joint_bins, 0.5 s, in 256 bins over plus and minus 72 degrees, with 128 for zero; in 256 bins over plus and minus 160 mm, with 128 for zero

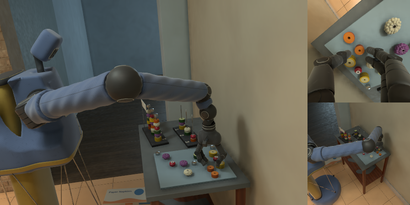R joints 113 38 -125 91 -65 17 -3, 861 -311 63, 4 5 -100, -81 58 0, 40, tips 0 -32 177, 15 30 178, -15 30 178. Torso joints 613. Base. Camera 556 -1371 736, 5 95 -31, 99 -8 -9

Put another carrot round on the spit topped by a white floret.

126 127 126 128 131 127 129 18 128 137 127 128 120 127 128 122 127 128 128 128 128
